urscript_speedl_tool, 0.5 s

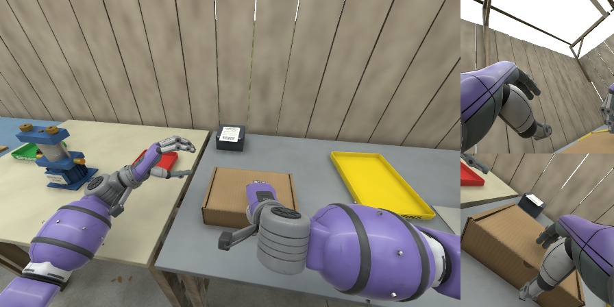R 57 409 290, 0 96 28, 0 -28 96, 83, tips 15 -3 125, 21 96 126, 4 94 125, -13 97 122. L -114 324 388, 92 29 28, -22 94 -26, 55, tips 15 -11 124, 21 -82 126, 4 -82 125, -12 -83 122. Base. Head 8 37. Camera 1281, 0 61 79, 100 0 0

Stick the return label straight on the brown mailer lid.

speedl(in_tool([-0.064, 0.010, -0.076, -0.03, 0.00, 0.00]), a=5) # right
rq_move(32) # right
set_thumb([0.000, 0.000, 0.000]) # right
set_index([0.000, 0.002, 0.000]) # right
set_middle([0.000, 0.008, 0.000]) # right
set_ring([0.000, 0.000, 0.000]) # right
speedl(in_tool([0.000, 0.000, 0.000, 0.00, 0.00, 0.00]), a=5) # left
rq_move(109) # left
set_thumb([0.000, 0.000, 0.000]) # left
set_index([0.000, 0.000, 0.000]) # left
set_middle([0.000, 0.000, 0.000]) # left
set_ring([0.000, 0.000, 0.000]) # left
set_base([0.000, 0.000, 0.000])
set_head([0.00, 0.00])
